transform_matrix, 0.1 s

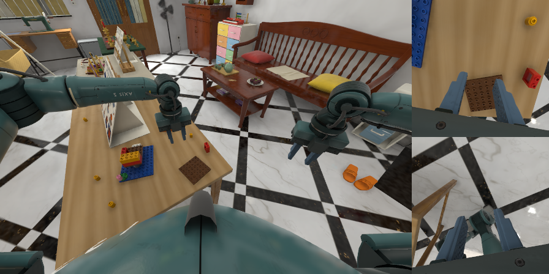R 358 -307 146, 0 0 -100, -45 -89 0, 39. L 482 98 116, 0 0 -100, 34 -94 0, 38. Base. Head -1 46. Camera 110 -2 507, 69 -2 -72, -3 -100 0
right matrix: 0.894 -0.448 -0.005 0.358 -0.448 -0.894 -0.003 -0.307 -0.003 0.005 -1.000 0.146; gripper: 0.039
left matrix: 0.940 0.341 0.001 0.482 0.341 -0.940 -0.003 0.098 0.000 0.003 -1.000 0.116; gripper: 0.038
base: 0.000 0.000 0.000
head: -0.026 0.804

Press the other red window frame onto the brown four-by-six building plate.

right matrix: 0.894 -0.448 -0.005 0.358 -0.448 -0.894 -0.002 -0.307 -0.004 0.004 -1.000 0.145
left matrix: 0.931 0.365 0.001 0.490 0.365 -0.931 -0.003 0.046 0.000 0.003 -1.000 0.104
